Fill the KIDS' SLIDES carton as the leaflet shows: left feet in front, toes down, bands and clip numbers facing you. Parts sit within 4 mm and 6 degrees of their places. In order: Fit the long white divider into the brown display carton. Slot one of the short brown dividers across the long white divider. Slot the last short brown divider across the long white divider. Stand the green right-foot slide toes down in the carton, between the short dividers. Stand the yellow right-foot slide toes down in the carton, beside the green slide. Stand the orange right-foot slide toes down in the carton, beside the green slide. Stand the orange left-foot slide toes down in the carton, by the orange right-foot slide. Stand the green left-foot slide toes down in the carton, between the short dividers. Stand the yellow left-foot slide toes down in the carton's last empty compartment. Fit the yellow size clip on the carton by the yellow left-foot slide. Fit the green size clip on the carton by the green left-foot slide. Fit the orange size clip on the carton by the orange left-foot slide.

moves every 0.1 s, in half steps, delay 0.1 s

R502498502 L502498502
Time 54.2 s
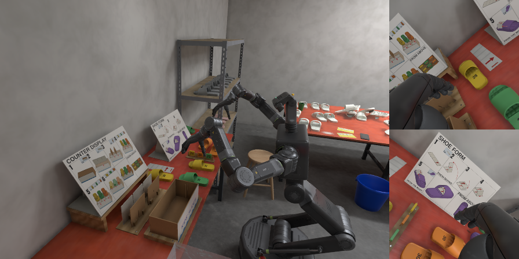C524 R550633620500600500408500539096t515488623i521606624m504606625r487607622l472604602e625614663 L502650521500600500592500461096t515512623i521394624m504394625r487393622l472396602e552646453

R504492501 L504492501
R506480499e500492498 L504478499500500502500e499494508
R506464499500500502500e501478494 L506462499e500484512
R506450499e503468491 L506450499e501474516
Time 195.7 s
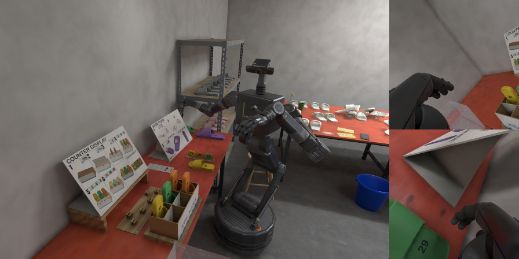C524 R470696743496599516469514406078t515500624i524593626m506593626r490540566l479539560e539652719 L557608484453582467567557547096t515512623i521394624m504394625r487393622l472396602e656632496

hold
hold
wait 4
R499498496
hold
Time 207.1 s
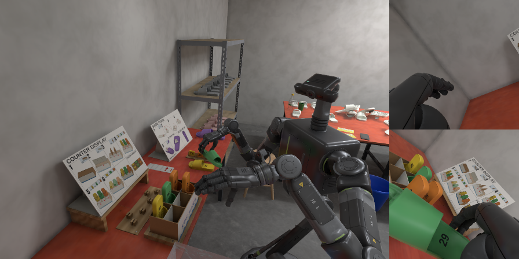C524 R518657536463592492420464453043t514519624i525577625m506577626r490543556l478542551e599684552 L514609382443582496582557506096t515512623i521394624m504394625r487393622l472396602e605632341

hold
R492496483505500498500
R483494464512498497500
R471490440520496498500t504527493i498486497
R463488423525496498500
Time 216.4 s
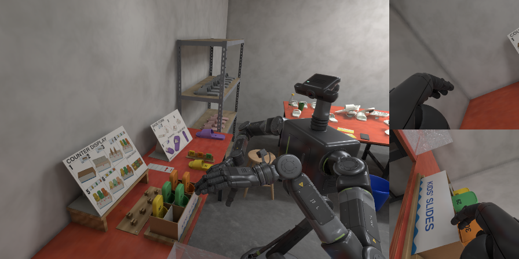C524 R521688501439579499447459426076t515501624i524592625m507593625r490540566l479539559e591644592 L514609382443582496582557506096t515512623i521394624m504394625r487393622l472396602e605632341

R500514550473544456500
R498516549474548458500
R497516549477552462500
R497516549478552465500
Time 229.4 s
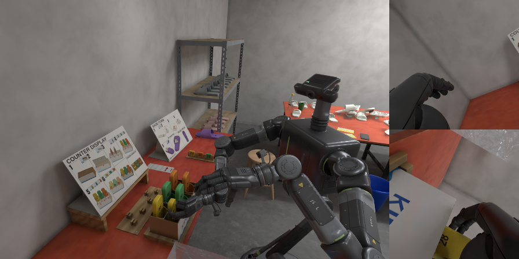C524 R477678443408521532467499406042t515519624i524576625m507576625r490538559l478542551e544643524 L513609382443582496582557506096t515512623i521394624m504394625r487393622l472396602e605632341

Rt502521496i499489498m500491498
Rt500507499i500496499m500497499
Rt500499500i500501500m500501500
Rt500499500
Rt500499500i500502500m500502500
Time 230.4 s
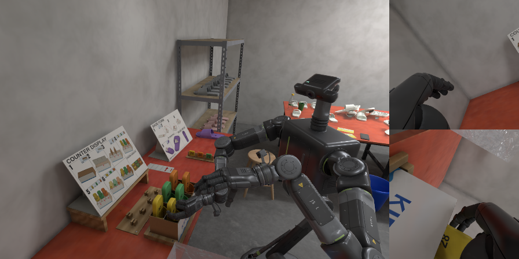C524 R477678443408521532467499406069t515505624i524590625m507589625r490538561l478540553e544643524 L513609382443582496582557506096t515512623i521394624m504394625r487393622l472396602e605632341

Ri500502500l501499506
Rt500500501r500501501
Rt500501500r500501501l500499504
R506496501r500501501l500500502
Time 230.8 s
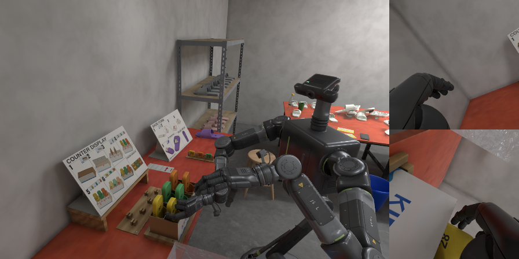C524 R477678443408521532467499406077t515501625i524592625m507593625r490539564l479539558e544643524 L513609382443582496582557506096t515512623i521394624m504394625r487393622l472396602e605632341

R512492498r500501501
R522488494r500501501
R534484493r500501501
R543476497496502498500
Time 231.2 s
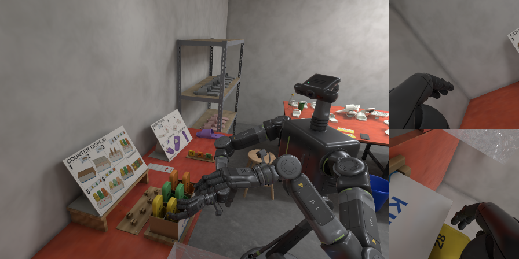C524 R481677442408521532467499406076t515501624i524592625m507593625r490540565l479539560e544643524 L513609382443582496582557506096t515512623i521394624m504394625r487393622l472396602e605632341

R546470509491504496500r500500501
R543464532484508491500e499492532
R535462554480510485500
R524456580473514482500
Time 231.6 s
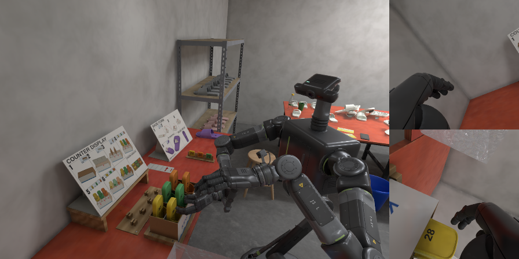C524 R490670447411530534462492408076t515501624i524592625m507593625r490540566l479539560e544642531 L513609381443582496582557506096t515512623i521394624m504394625r487393622l472396602e605632341

R517458598467518480500
R511460611468524478500e517486592
R509464615470526478500e520482589
R508470614471530481500e524484582
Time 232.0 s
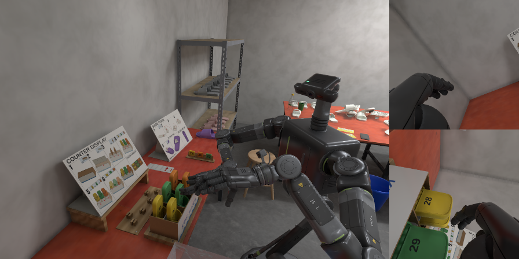C524 R493663469422551537447479418076t515501624i524592625m507593625r490540566l479539560e547639549 L513609382443582496582557506096t515512623i521394624m504394625r487393622l472396602e605632341

R504480613473532482500e529488575
R499488613477536482500e530488567
R494492615481538483500e530488561
R492500614482540486500e531490555
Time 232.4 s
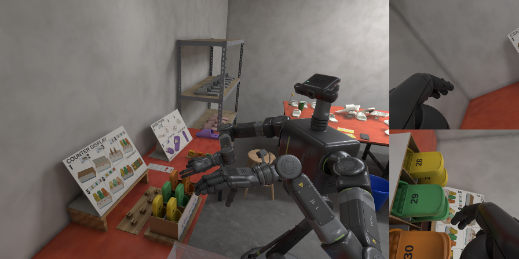C524 R493661492440566544426475437076t515501624i524592625m507593625r490540566l479539560e553637564 L513609382443582496582557506096t515512623i521394624m504394625r487393622l472396602e605632341

R490506615482544486500e531490548
R488512614482546486500e530492541
R486514614483548488500e526492535
R485522611485550489500
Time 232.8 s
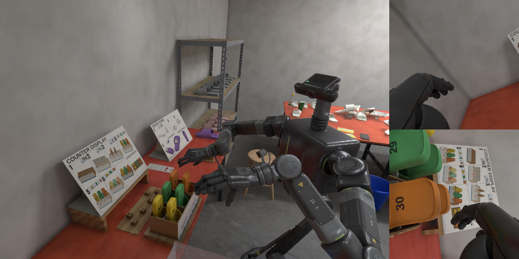C524 R492664516462577551408476468076t515501624i524592625m507593625r490540566l479539560e560635574 L513609382443582496582557506096t515512623i521394624m504394625r487393622l472396602e605632341

R485522611484554491500
R485526611483556493500
R487528612485556496500
R487530612486558498500e513498514
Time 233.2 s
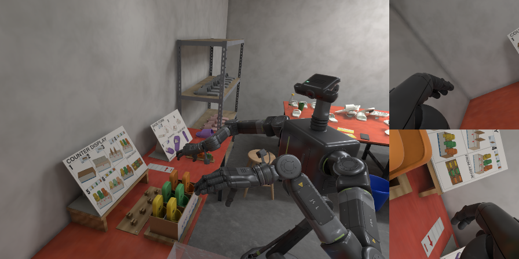C524 R489670539487585551402480508076t515501624i524592625m507593625r490540566l479539560e564635578 L513609382443582496582557506096t515512623i521394624m504394625r487393622l472396602e605632341

R490534613487560499500
R491534612488562503500
R494534611489564506500
R497534610492564509500
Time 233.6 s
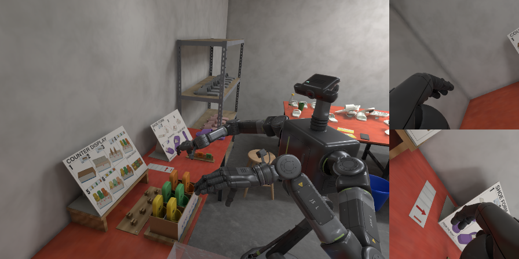C524 R488678562507590544416482551076t515501624i524592625m507593625r490540566l479539560e566636579 L513609382443582496582557506096t515512623i521394624m504394625r487393622l472396602e605632341

R500534607495564511500
R505534605498564514500e497508492
R508532603501564518500
R513528601506564522500
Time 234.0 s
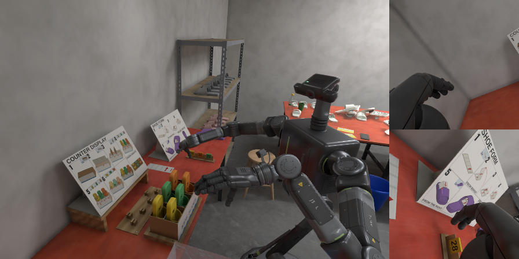C524 R489685584517592535450477584076t515501624i524592625m507593625r490540566l479539560e566638578 L513609382443582496582557506096t515512623i521394624m504394625r487393622l472396602e605632341

R517528597509562524500
R521526592513562525500
R527524590516560524500
R529520580519556526500
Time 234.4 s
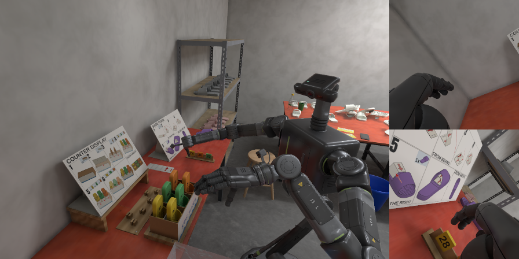C524 R493692603517592535495465594076t515501624i524592625m507593625r490540566l479539560e564642574 L513609382443582496582557506096t515512623i521394624m504394625r487393622l472396602e605632341

R530516572520548524500
R525510554518538519500
R519504537514526513500
R512500518508514508500
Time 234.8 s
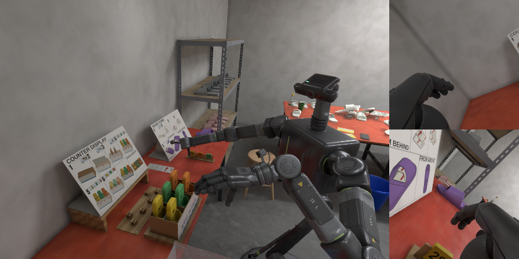C524 R498695616515590542527456586076t515501624i524592625m507593625r490540566l479539560e561644569 L513609382443582496582557506096t515512623i521394624m504394625r487393622l472396602e605632341

hold
hold
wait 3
R502498496
hold
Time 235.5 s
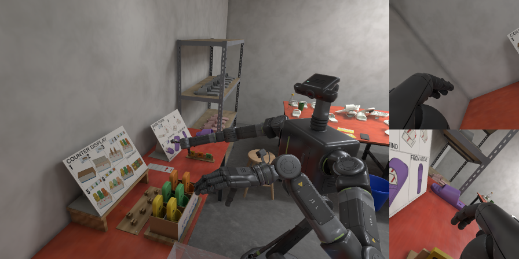C524 R498695616515589542529455585076t515501624i524592625m507593625r490540566l479539560e560644569 L513609382443582496582557506096t515512623i521394624m504394625r487393622l472396602e605632341

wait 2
Rt500504500i500496500m500497500
Rt500509500i500491500m500491500
Rt500513500i500487500m500488500
Rt500512500i500487500m500488500
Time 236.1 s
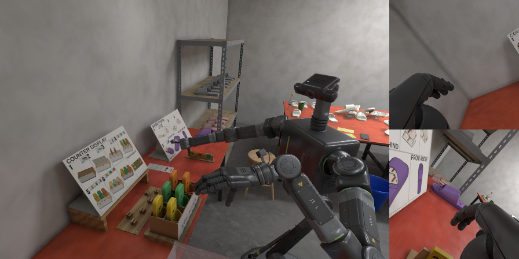C524 R498695616515589542529455585065t515507624i524586625m507587625r490540566l479539560e560644569 L513609382443582496582557506096t515512623i521394624m504394625r487393622l472396602e605632341

Rt500511500i500488500m500488500
Rt500510500i500488500m500488500
Rt500509500i500488500m500488500
Rt500509500i500495500m500489500
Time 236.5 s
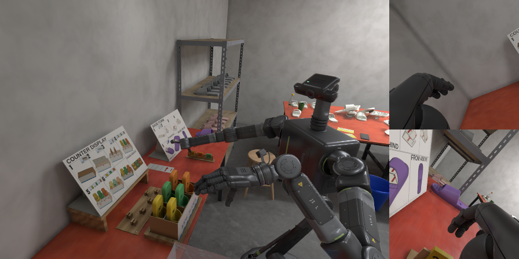C524 R498695616515589542529455585036t515520624i524571625m507572625r490540566l479539560e560644569 L513609382443582496582557506096t515512623i521394624m504394625r487393622l472396602e605632341

Rt500509500i500495500m500495500
Rt500503500m500497500
Rt499503500m500499500
Rt500502499i499498499m500497499r500500499
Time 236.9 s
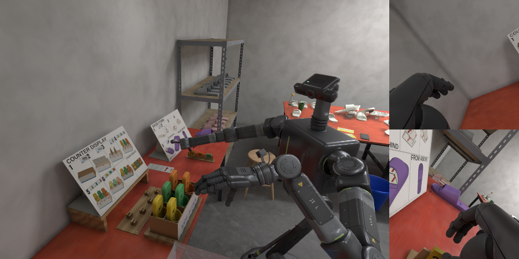C524 R498695616515589542529455585021t515528624i524564625m506564625r490540566l479539560e560644569 L513609382443582496582557506096t515512623i521394624m504394625r487393622l472396602e605632341

Rt500501500i500499500m500499500r499500500
Rt500502500i500498500m500499500r500500499
R503496499t500506499i500497500m500498500r500501498l500500498
Rt500501500i500501500m500501500r500500501l500499500
Ri500501500r500500501
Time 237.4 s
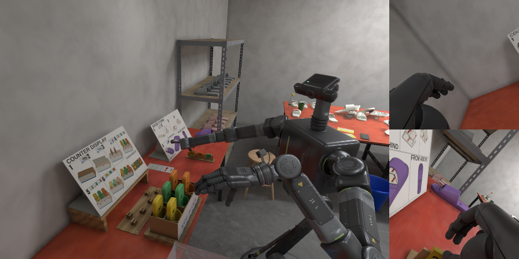C524 R498695616515589542529455585014t515533624i524562625m506562625r490540565l478539559e561644569 L513609382443582496582557506096t515512623i521394624m504394625r487393622l472396602e605632341

hold
hold
R505498498
hold
R503500499
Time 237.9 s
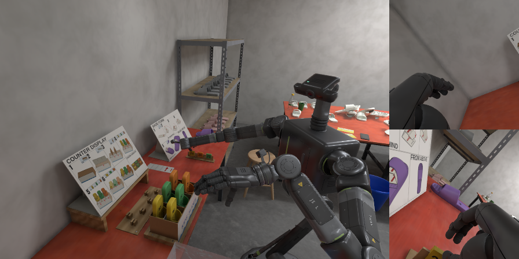C524 R499695616515589542529455585017t515531624i524563625m507564625r490540566l478538560e561644569 L513609382443582496582557506096t515512623i521394624m504394625r487393622l472396602e605632341

R501504498499502502500
R501516498
R503524499
R503528499
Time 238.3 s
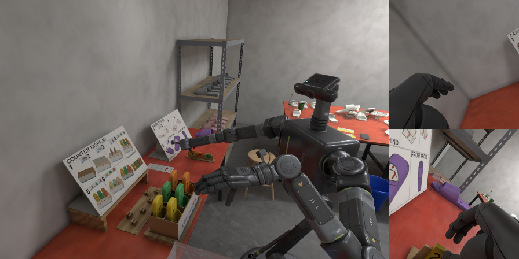C524 R498698616515590542530456584017t515531624i524563625m507564625r490540566l478538560e560645567 L513609382443582496582557506096t515512623i521394624m504394625r487393622l472396602e605632341

R503524499
hold
R503502499
hold
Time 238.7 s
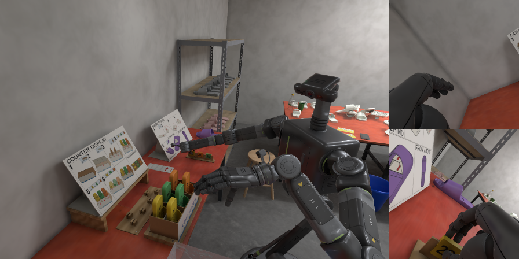C524 R499702616515590542530456584017t515531624i524563625m507564625r490540566l478538560e559646565 L513609382443582496582557506096t515512623i521394624m504394625r487393622l472396602e605632341

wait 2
Rt500504500i500496500m500495500
hold
Rt500504500i500495500
Rt500504500i500495500m500495500
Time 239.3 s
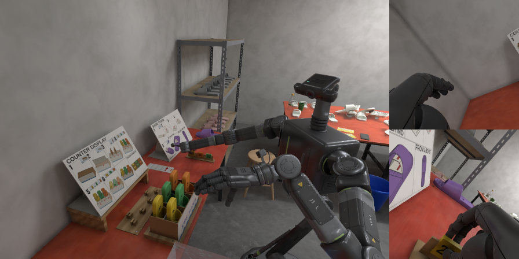C524 R499702616515590542530456585010t515534624i524559625m507559625r490540566l478538560e559647565 L513609382443582496582557506096t515512623i521394624m504394625r487393622l472396602e605632341

Rt500499500i500495500m500495500
Rt500501500i500499500m500499500
Rt500505498i499498498m499499498r500500499l501501499
Rt501511497i499497498m499497498r500500497l501501497
R503492499i499496498
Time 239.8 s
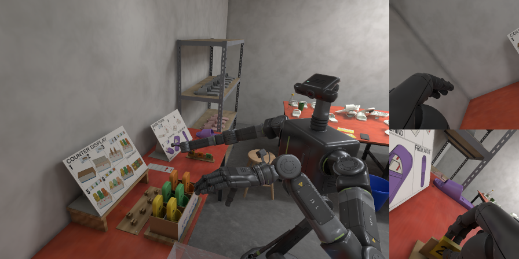C524 R499702616515590542530456585008t515535624i524558625m506558625r490540566l479539559e559647565 L513609382443582496582557506096t515512623i521394624m504394625r487393622l472396602e605632341

R503480499m500496498r500500497
R503466499500498500500i499495499m500495498r500500497l501500498
R501456498l501500498
R499452491498496499500m500496498r500500497l500500498e508478527
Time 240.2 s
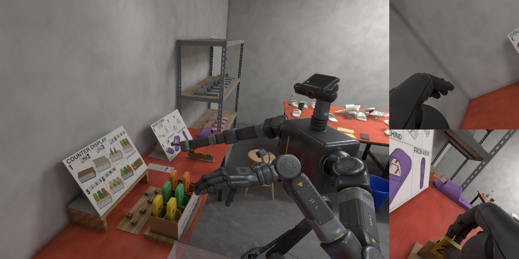C524 R498697615514590542529456585006t515536624i524557625m506558625r490540562l479539556e561645569 L513609382443582496582557506096t515512623i521394624m504394625r487393622l472396602e605632341

R494452478496488498500r500500497l500500498
R488458458493478495500
R485466439492468494500t501510497i499495498r500501497l500501498
R485474419489460495500
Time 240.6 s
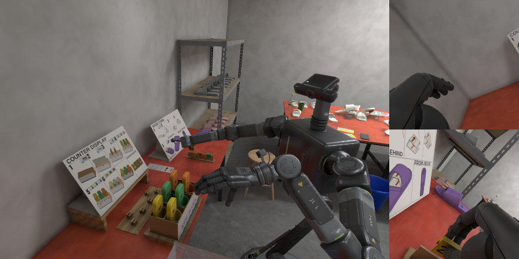C524 R496689609512591540519458589006t515536624i524557625m506557624r490540559l479540553e564642575 L513609382443582496582557506096t515512623i521394624m504394625r487393622l472396602e605632341

R484482406487454494500
R487484399487452494500i499496499m500497499r500501499l500501499
R492482397489450495500
R499480395491452496500e513492516
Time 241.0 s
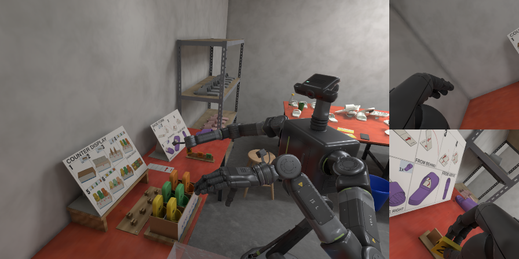C524 R493685590503594535487466593006t515536624i524557625m507557624r490541557l478541552e569641579 L513609382443582496582557506096t515512623i521394624m504394625r487393622l472396602e605632341

R503478397490456498500r499501499l500501499e508490512
R508478395490458498500e506494507
R512476396491460501500e505498504
R516478402493462501500e502500501
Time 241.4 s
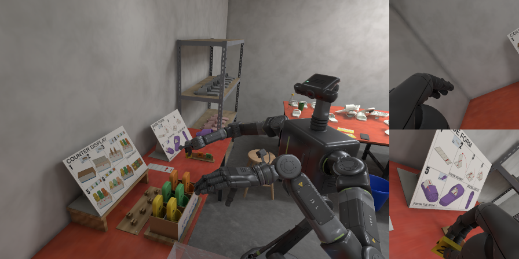C524 R493681568494596529458472586006t515536624i523557625m507557625r490542556l478542551e570640581 L513609382443582496582557506096t515512623i521394624m504394625r487393622l472396602e605632341

R516478413493466501500e498500499
R514480428493474501500e496500498
R511484444496480500500
R507490464496486500500
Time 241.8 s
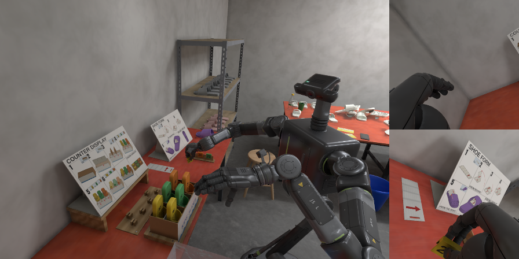C524 R495678551487597522440474576006t515536624i523557625m507557625r490542556l478542551e569640580 L513609382443582496582557506096t515512623i521394624m504394625r487393622l472396602e605632341

R504496485
hold
hold
hold
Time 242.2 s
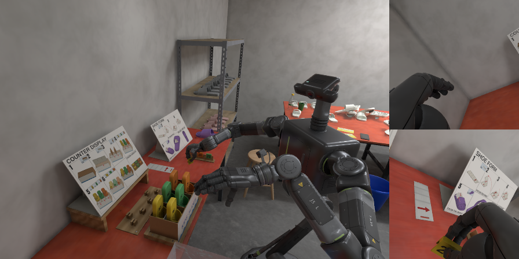C524 R496677548486597520437476573006t515536624i523557625m507557625r490542556l478542551e569640580 L513609382443582496582557506096t515512623i521394624m504394625r487393622l472396602e604632341

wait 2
B501503496
B505514486
R501496498 B511528472
B517540460
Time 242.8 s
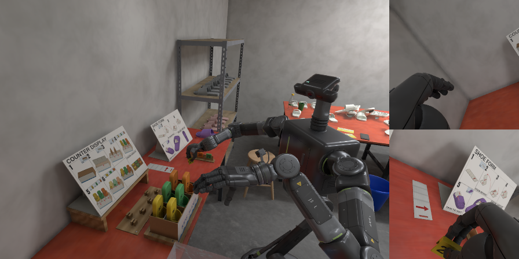C524 R498677549487597520439476575006t515536624i523557625m507557625r490542556l478542551e573640577 L511608383443582497582557503096t515512623i521394624m504394625r487393622l472396602e598632336

B521548452
B522552449
B520549452
B517541459
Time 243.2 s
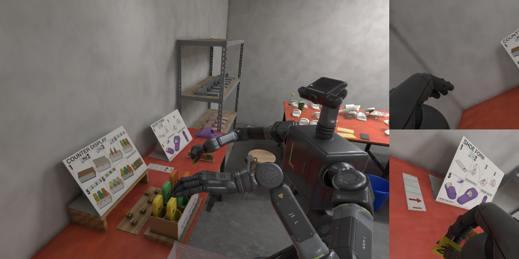C524 R505676543490597523450475583006t515536624i523557625m507557625r490542556l478542551e584640562 L493609376443582506582557492096t515512623i521394624m504394625r487393622l472396602e573632320

B513529469
B507514484
hold
hold
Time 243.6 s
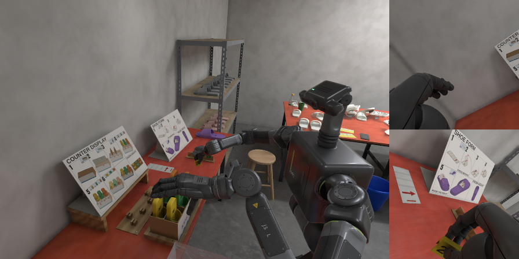C524 R508677542492597523457476587006t515536624i523557625m507557625r490542556l478542551e588640556 L483609377444582510581557486096t515512623i521394624m504394625r487393622l472396602e562632316

hold
hold
hold
hold
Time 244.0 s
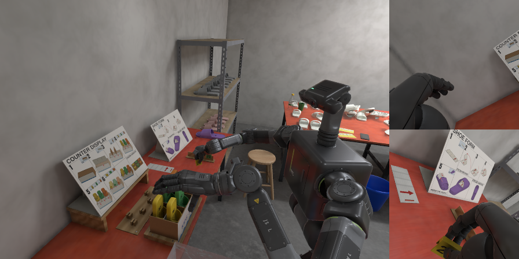C524 R508677543492597523457476587006t515536624i523557625m507557625r490542556l478542551e587640556 L485608378444582510581557486096t515512623i521394624m504394625r487393622l472396602e563632316

hold
hold
R502498498
R501494482498494502500
